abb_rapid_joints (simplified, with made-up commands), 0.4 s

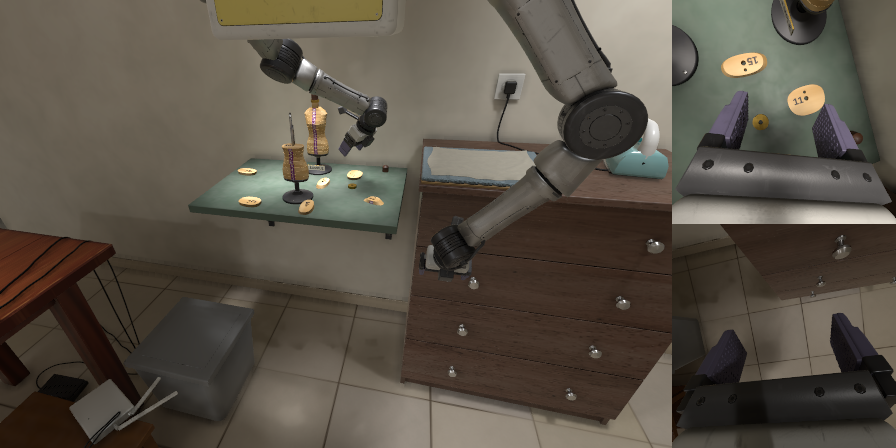R joints -15 44 -75 84 122 48 123, 87 -292 782, 58 0 -82, 0 -100 0, 94. L joints 55 0 -105 62 37 -91 -39, 504 39 959, 29 53 -80, 88 -47 0, 72. Torso joints 623. Base. Camera -644 -200 1340, 83 22 -51, 24 -97 -3
T_ROB_R: MoveAbsJ [-14.8,43.6,-75.0,83.9,122.3,47.7,122.7], v10, fine, tool0;
T_ROB_R: g_MoveTo 94.0;
T_ROB_L: MoveAbsJ [55.0,0.4,-104.8,61.5,37.3,-90.6,-39.2], v10, fine, tool0;
T_ROB_L: g_MoveTo 72.2;
Set_torso [622.8];
Set_base [0.0,0.0,0.0];

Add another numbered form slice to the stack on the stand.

T_ROB_L: MoveAbsJ [56.8,1.9,-110.9,66.5,31.1,-85.5,-46.6], v80, fine, tool0;
Set_base [0.0,-0.1,0.0];
